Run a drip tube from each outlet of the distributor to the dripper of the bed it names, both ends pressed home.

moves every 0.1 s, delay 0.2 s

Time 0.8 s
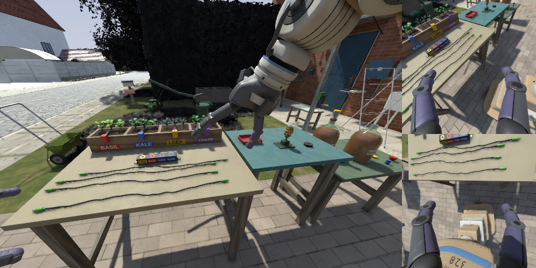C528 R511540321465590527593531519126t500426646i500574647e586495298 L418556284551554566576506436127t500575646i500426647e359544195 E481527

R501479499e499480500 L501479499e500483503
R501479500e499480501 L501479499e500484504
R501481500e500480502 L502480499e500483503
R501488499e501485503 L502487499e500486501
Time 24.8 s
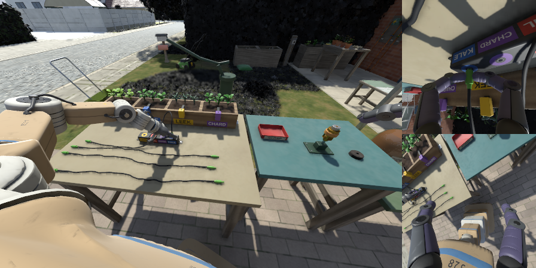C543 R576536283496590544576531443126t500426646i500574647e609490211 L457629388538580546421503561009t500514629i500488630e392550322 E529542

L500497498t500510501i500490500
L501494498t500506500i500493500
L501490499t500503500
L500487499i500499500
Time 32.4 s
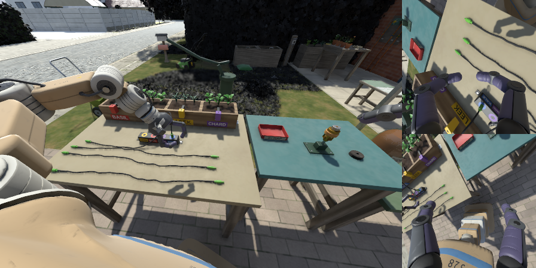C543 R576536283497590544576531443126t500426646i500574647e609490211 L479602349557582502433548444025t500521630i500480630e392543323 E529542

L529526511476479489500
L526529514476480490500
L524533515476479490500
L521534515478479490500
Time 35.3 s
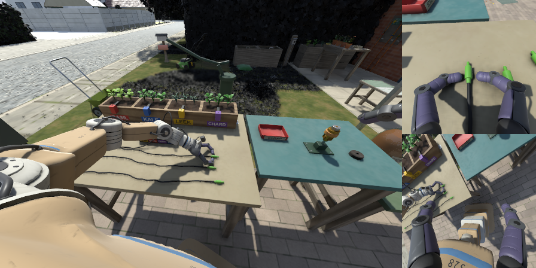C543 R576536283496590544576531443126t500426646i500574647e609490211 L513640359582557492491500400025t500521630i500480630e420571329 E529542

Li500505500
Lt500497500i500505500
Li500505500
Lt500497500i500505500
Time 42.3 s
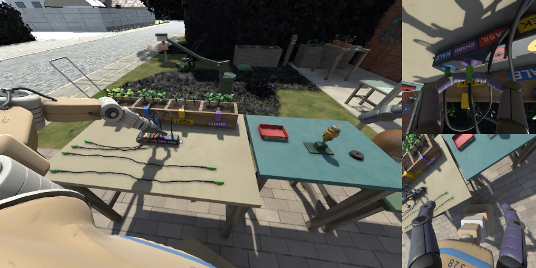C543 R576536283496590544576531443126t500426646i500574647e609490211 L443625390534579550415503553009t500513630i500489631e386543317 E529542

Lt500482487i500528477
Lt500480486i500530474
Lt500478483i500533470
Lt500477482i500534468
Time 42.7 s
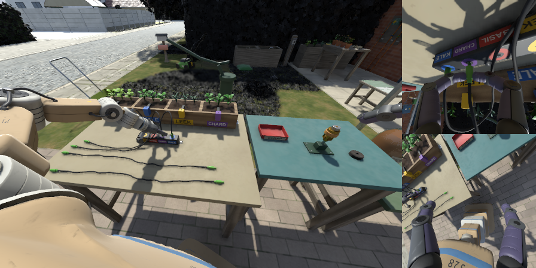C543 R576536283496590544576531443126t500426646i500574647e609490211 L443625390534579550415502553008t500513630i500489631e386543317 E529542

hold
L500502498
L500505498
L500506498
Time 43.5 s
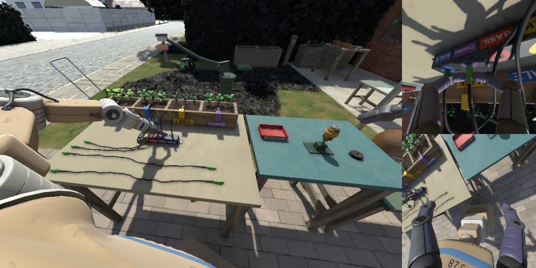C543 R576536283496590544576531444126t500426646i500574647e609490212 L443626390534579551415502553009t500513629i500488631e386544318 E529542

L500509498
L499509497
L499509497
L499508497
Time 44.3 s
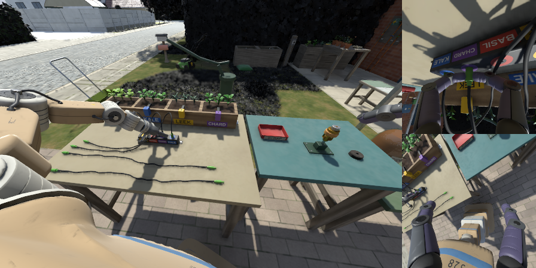C543 R576536283496590544576531444126t500426646i500574647e609490212 L443629391534579551415503553008t500513629i500488630e387545319 E529542

hold
L499510497
hold
hold
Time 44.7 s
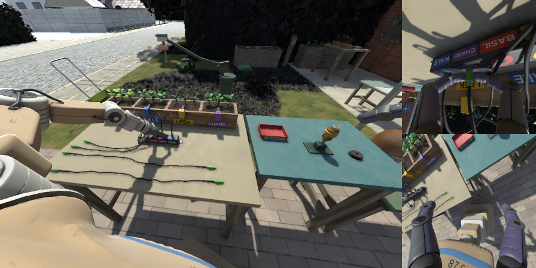C543 R577536283496590544576531444126t500426646i500574647e609490213 L443629391534579551415503553009t500513629i500488630e388544320 E529542

hold
L499506496
L499502496
L499499497
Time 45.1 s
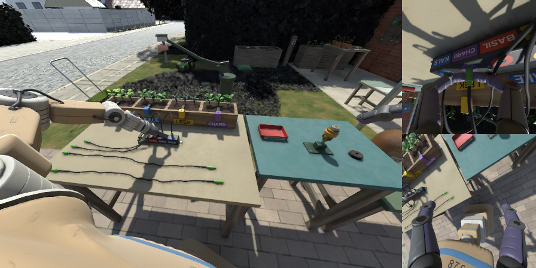C543 R577536283496590544576531444126t500426646i500574647e609490212 L443629391534579551415503553009t500513629i500488630e388544320 E529542

L499497497
hold
L500497497t500476481i500535468
hold
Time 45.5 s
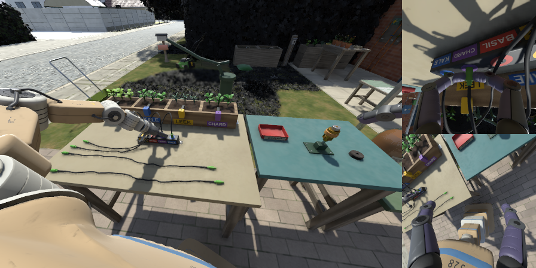C543 R576536283496590544576531443126t500426646i500574647e609490211 L443629390534580550415503553008t500513630i500489631e387544318 E529542

hold
Li500535468
L500498497t500482487i500527478
Lt500496496i500509492
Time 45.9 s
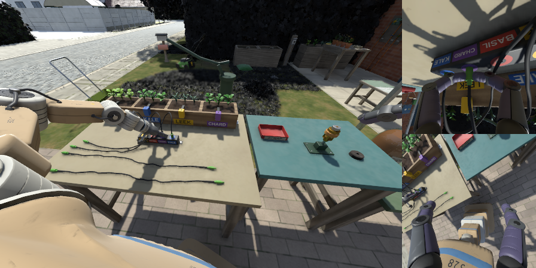C543 R576536283496590544576531443126t500426646i500574647e609490211 L443629390534580550415503553008t500513630i500489631e387544318 E529542

L499497497t500506501i500493499
L497493492t500508501i500490500
L495486485498499499500t500508501i500489501
L495476475493494497500t500504500i500494501
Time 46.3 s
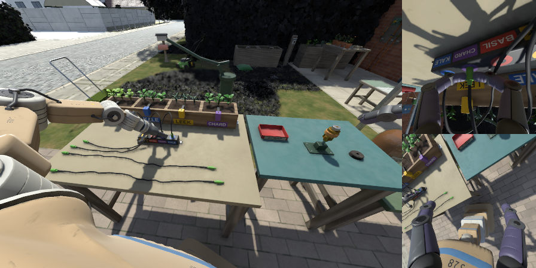C543 R576536283496590544576531443126t500426646i500574647e609490211 L443628389534580550415503553013t500516630i500487630e386544317 E529542

L497470466487488494500t500500499i500499500
L500466459481483491500
L505467458477480489500
L510469458475479489500
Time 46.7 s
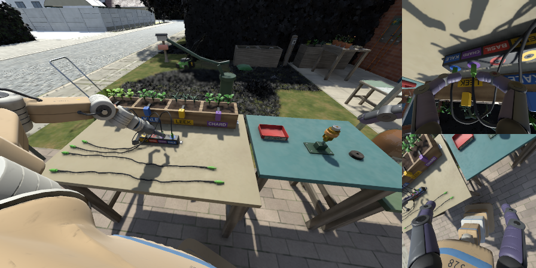C543 R576536283496590544576531443126t500426646i500574647e610490211 L441619378534583544410515541026t500521630i500479631e379541310 E529542

L515471458474479489500
L520473457474478489500
L525476457474477489500
L530481460474478488500
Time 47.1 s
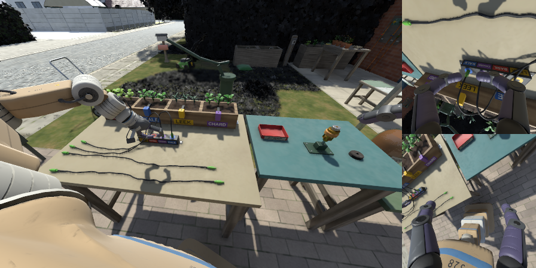C543 R576536283496590544576531443126t500426646i500574647e610490211 L447605358538590522408540498025t500521630i500480631e378539309 E529542

L536486463474478488500
L541493467473478488500
L545500472474478488500e511497513
L546510480475479488500e514499515
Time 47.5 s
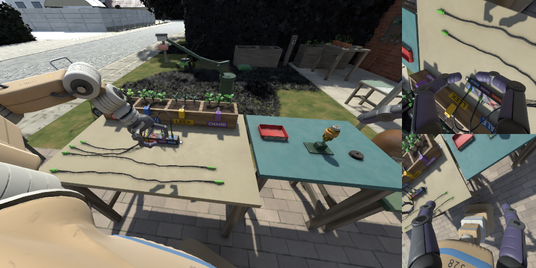C543 R576536283496590544576531443126t500426646i500574647e610490211 L459600345547588507421546460025t500521630i500480631e381538312 E529542

L546517487475479487500e516504516
L545525495475478487500
L542532502474477487500
L537537508475477487500
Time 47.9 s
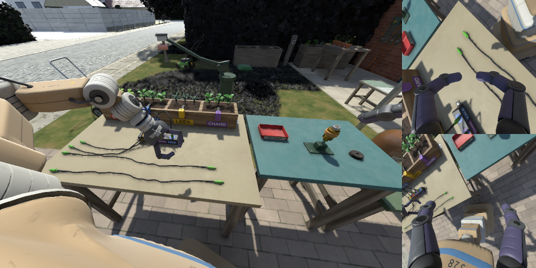C543 R576536283496590544576531443126t500426646i500574647e609490211 L478605337561579493446535424025t500521630i500480631e387538319 E529542

L532539510477478488500
L527541510480481490500
L522539509484485492500
L516530507491490494500
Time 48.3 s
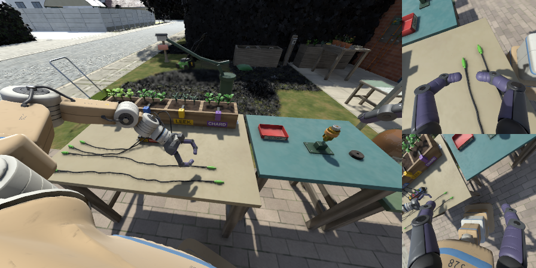C543 R576536283496590544576531443126t500426646i500574647e609490211 L493620341576564489477510403025t500521630i500480631e397549325 E529542

L510519503
L504509500
hold
hold
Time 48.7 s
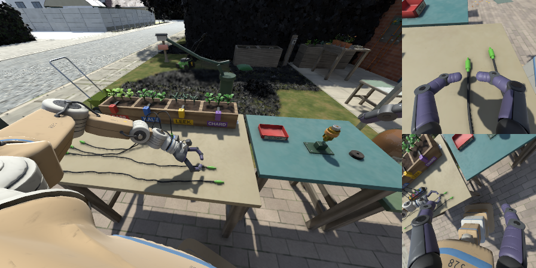C543 R576536283496590544576531443126t500426646i500574647e609490211 L499632343581558491489500401025t500521630i500480631e402556327 E529542

hold
hold
hold
L500499500
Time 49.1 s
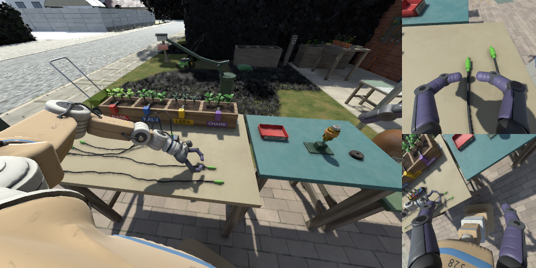C543 R576536283496590544576531443126t500426646i500574647e609490211 L499632343581558491489500401025t500521630i500480631e402557327 E529542

hold
L500499499
hold
hold
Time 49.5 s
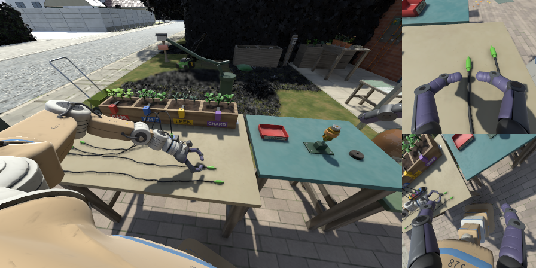C543 R576536283496590544576531443126t500426646i500574647e609490211 L499632344581558491489500401025t500521630i500480631e402557327 E529542

L505502498
L510506498
L517509498499501500500
L519512498e523508508
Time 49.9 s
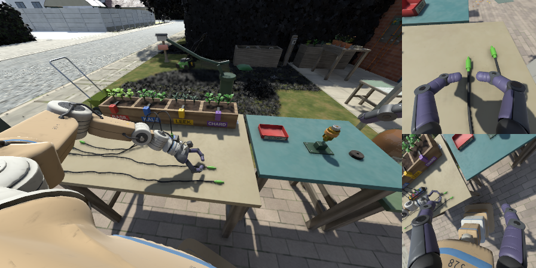C543 R576536283496590544576531443126t500426646i500574647e609490211 L501634343581558491489500401025t500521630i500480631e404558327 E529542

L517512497e520508506
L511510498
L505507498
L501504499
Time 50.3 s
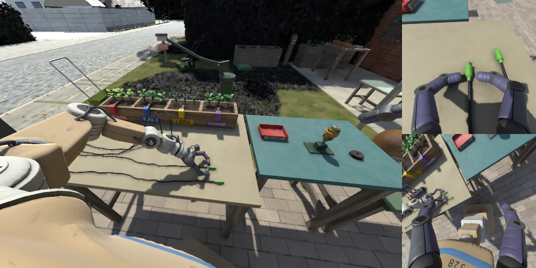C543 R576536283496590544576531443126t500426646i500574647e609490211 L507639343581558490488499401025t500521630i500480631e411561329 E529542

hold
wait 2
Lt500495500i500505500
hold
hold
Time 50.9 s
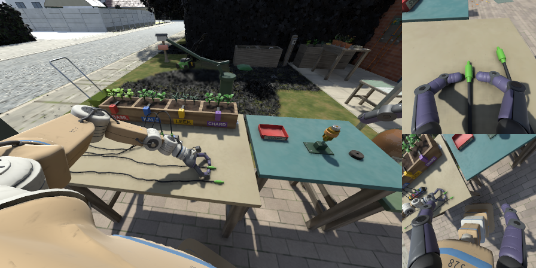C543 R576536283496590544576531443126t500426646i500574647e609490211 L508640343581558490488500401024t500521630i500480630e412562330 E529542

Lt500497500i500505500
Li500505500
Lt500497500
Lt500500501i500500501
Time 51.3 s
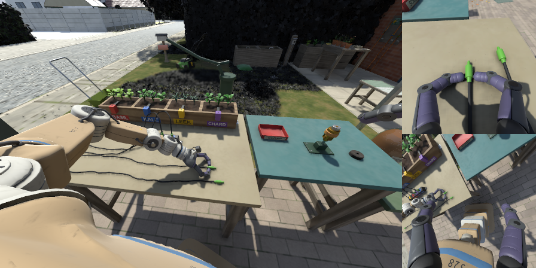C543 R576536283496590544576531443126t500426646i500574647e609490211 L508640343581558490488500401014t500515630i500486630e412562330 E529542

Lt500496498i500508496
Lt500491494i500517490
Lt500486491i500522484
L500498499i500521485
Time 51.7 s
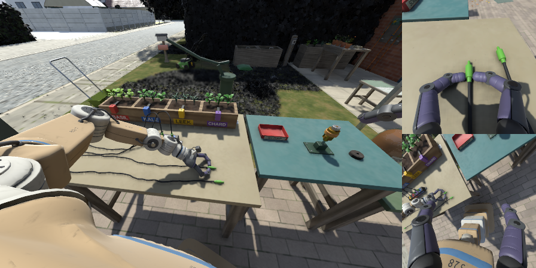C543 R576536283496590544576531443126t500426646i500574647e609490211 L508640343581558490488499401009t500514629i500489630e412562330 E529542

L499494499t500485491i500522485
L500488499t500487492i500521487
L500483499t500491495i500516491
L500480499t500494497i500511494
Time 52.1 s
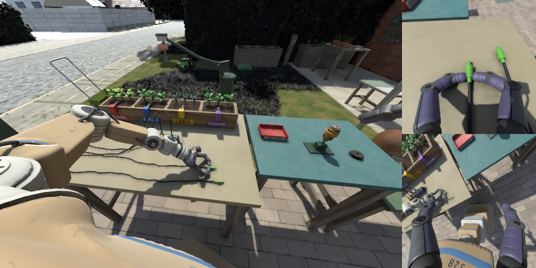C543 R576536283496590544576531443126t500426646i500574647e609490211 L508639343581558490488499401009t500513629i500488630e411561330 E529542

L500478499
L500484498
L500491499
hold
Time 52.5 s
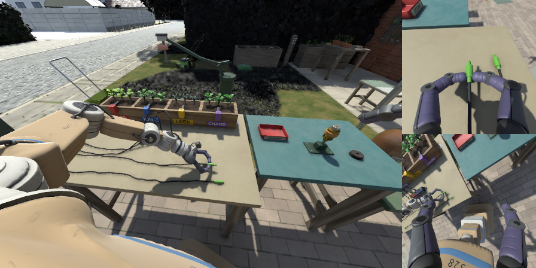C543 R576536283496590544576531443126t500426646i500574647e609490211 L508631343581558490488500401009t500514630i500489630e408557330 E529542

L500498499
hold
L499494499t500490494i500516490
L498487500501501501500i500517489
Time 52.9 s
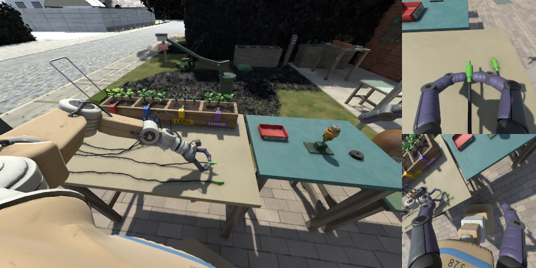C543 R576536283496590544576531443126t500426646i500574647e609490211 L508631343581558490488499401009t500514630i500489630e408557330 E529542

L494476503504504502500t500488494i500518489
L488464507509508504500
L482456510514513507500t500487492i500520487e491464500
L477455513519517509500e494459501
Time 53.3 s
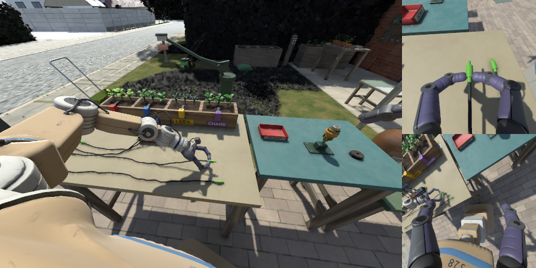C543 R576536283496590544576531443126t500426646i500574647e609490211 L505622344579561490483505402009t500513630i500488631e405551329 E529542

L473459516521519510500t500485490i500524483e496462498
L469461518522520511500t500483488i500527480e498467496
L467466520522520511500t500481486i500529476e498471496
L464470521523521511500t500479484i500532473
